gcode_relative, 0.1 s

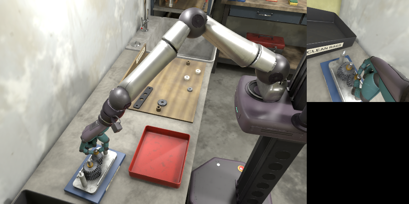R 653 343 960, -8 16 -98, 91 43 0, 8, tips 17 30 106, 18 61 108, 7 44 68, -10 41 60, -22 41 55. Base. Camera 357 810 1697, 13 -72 -68, -98 -20 1

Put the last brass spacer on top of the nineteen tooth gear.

G91 G1 X-0.1 Y0.0 Z-3.7 A0.0 B0.0 C0.0 S4.7
